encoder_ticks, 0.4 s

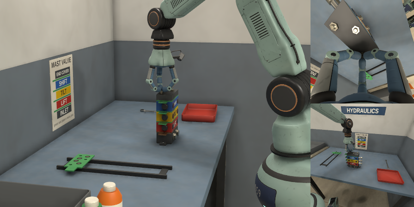R joints 52 13 101 10 59 -144, 279 -358 187, 0 0 -100, 4 100 0, 7, tips 0 -11 133, 10 6 133, -10 6 133. Torso joints 199. Base. Camera 583 1232 505, -17 -96 -22, -98 17 0
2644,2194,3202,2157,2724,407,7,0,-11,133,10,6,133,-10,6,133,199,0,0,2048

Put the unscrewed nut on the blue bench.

2644,2192,3196,2155,2733,145,0,0,3,122,-9,-5,115,9,-6,117,199,0,0,2048
